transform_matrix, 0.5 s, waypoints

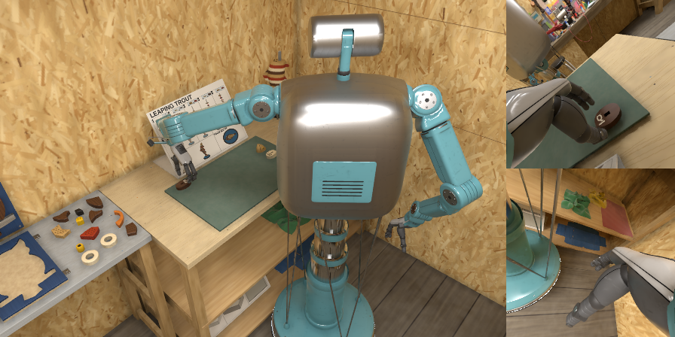R 100 -281 638, -28 3 -96, 91 34 -25, 96, tips 15 -12 123, 21 106 124, 4 106 125. L 192 583 902, -6 4 -100, 63 77 0, 54, tips 15 -12 124, 22 -81 126, 4 -81 125. Base. Camera -1119 152 1950, 79 9 -61, 8 -100 -5
right matrix: -0.322 0.905 -0.277 0.100 0.938 0.344 0.035 -0.281 0.127 -0.249 -0.960 0.638; gripper: 0.096; thumb: 0.015 -0.012 0.123; index: 0.021 0.106 0.124; middle: 0.004 0.106 0.125
left matrix: -0.773 0.632 -0.055 0.192 0.631 0.775 0.042 0.583 0.069 -0.002 -0.998 0.902; gripper: 0.054; thumb: 0.015 -0.012 0.124; index: 0.022 -0.081 0.126; middle: 0.004 -0.081 0.125
base: 0.000 0.000 0.000

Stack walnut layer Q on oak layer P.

left matrix: -0.771 0.634 -0.056 0.178 0.633 0.773 0.043 0.592 0.070 -0.002 -0.998 0.871; thumb: 0.016 -0.012 0.124
